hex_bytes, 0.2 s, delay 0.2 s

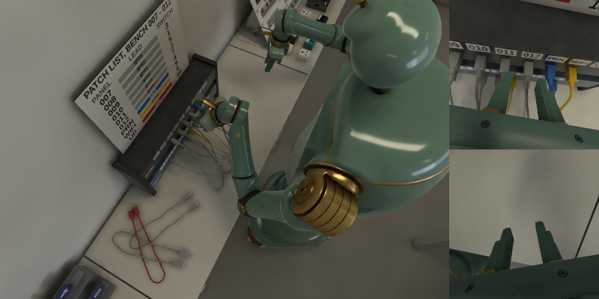R 159 843 749, -18 98 0, 5 0 100, 33. L -104 795 485, -59 71 38, 54 1 84, 33. Base. Camera 998, -2 91 41, 100 2 0

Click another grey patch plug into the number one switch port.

800800800800800800B3F7917167CA6BA80794AB3E800800800
